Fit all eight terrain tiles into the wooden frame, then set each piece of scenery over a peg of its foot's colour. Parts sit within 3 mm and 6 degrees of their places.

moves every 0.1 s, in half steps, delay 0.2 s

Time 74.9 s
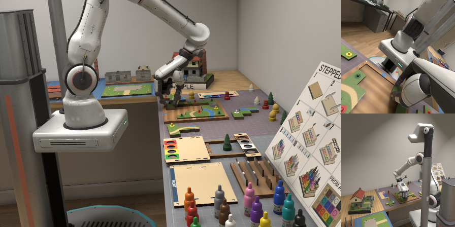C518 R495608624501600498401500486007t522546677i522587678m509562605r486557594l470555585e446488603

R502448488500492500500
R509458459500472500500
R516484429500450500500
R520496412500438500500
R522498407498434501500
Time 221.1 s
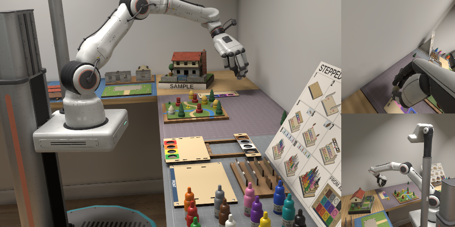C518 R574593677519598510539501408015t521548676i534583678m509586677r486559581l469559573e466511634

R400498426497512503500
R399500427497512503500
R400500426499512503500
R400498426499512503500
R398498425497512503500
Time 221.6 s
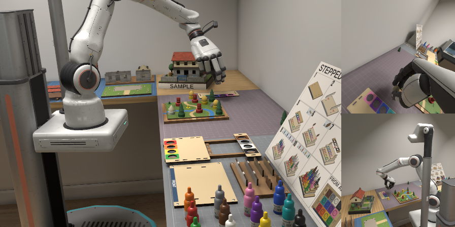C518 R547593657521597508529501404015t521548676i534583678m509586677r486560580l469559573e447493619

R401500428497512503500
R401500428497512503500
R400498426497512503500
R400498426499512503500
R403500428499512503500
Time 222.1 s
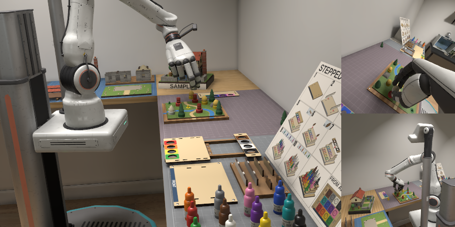C518 R520593637522597506519501402015t521548676i534583678m509586677r486560580l469559573e428484603

R410506433497510503500
R435528453497508503500
R466548475
R488548492
R497534497
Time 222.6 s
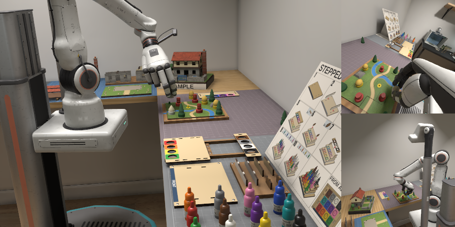C518 R495597619522597503510501401015t521548676i534583678m509586677r486560580l469559573e411482586

R500516500
hold
hold
hold
hold
hold
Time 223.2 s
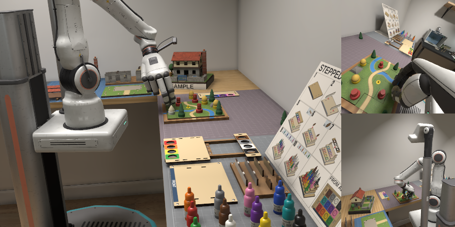C518 R495603619521598502510500400015t521548676i534583678m509586677r486560580l469559573e414482590

hold
hold
R501500497
hold
R502502499
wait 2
R499498498
hold
R501500497499500498500
R503502497
R503504497
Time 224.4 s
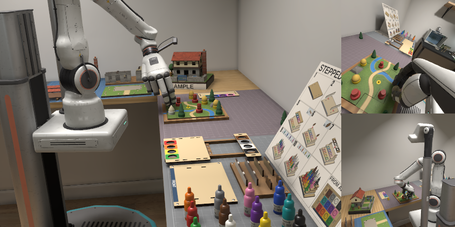C518 R495604619521598502510500400015t521548676i534583678m509586677r486560580l469559573e414482590

R501506497
R499508498
R498510496
R499498498
hold
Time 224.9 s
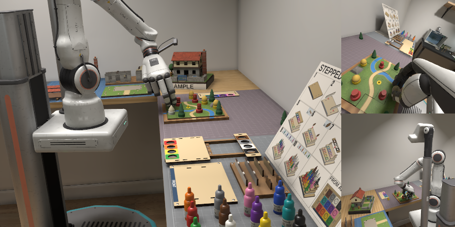C518 R496605618522598502510500400015t521548676i534583678m509585677r486560580l469559573e415482591

hold
hold
hold
hold
R499492498
R499486498
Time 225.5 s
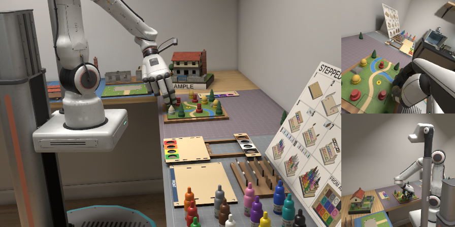C518 R496604618522598502510500400015t521548676i534583678m509586677r486560580l469559573e415482591

R499482498
R499484498
hold
hold
hold
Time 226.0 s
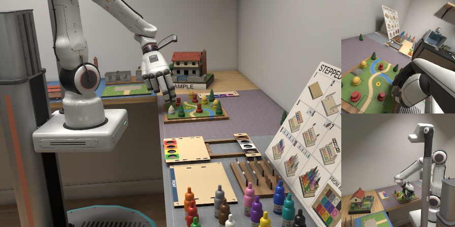C518 R495601618522598502510500400015t521548676i534583678m509586677r486560580l469559573e413482589

hold
Rt501508498i498494498r499501499
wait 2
R501500497
R501506497498500501500
R500510500
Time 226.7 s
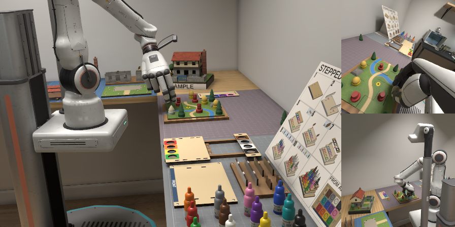C518 R495601618522598502510500400015t521548676i534583678m509585677r485561580l469559573e413482589

R500510500
R499508498
R501508497498500501500
R501510497
R500510500
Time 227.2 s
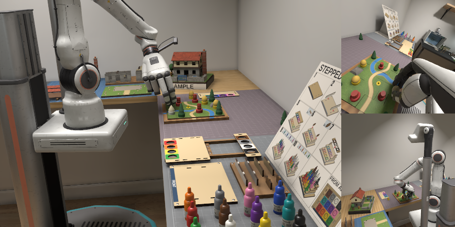C518 R496603618521598501510499400015t521548676i533583678m509585677r485561580l469559573e415482591

R497510499
R498508496
R498506496
hold
R500500500
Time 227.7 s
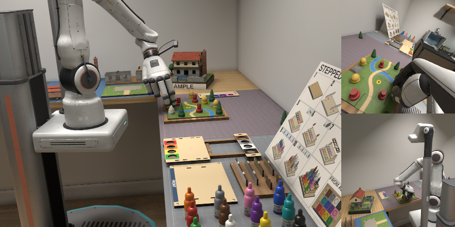C518 R496606618521598500510498400015t521548676i533583678m509585677r485561580l469559573e417482592

hold
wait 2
Rt500504499i500497499m500498500
Rt501500500i500499500m500499500l500500501
Rt500499500i500501500m500501500l500500501
Rt500498500i499502500m500502500l501500500
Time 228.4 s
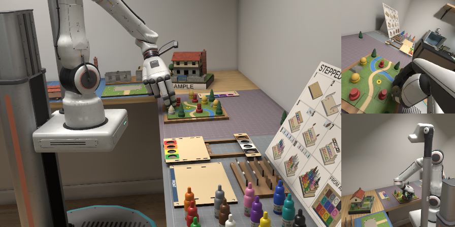C518 R496607618521598500510498400015t521548676i534583678m509585677r485561580l469559573e417482593

R499500498t500498500i500503500m500503500l501500500
Rt500497500i500503500m500503500
Rt500495500i500508500m500505500r500498505l501498503
Rt500497500l500499505
Rt500498500r500498510l501497507
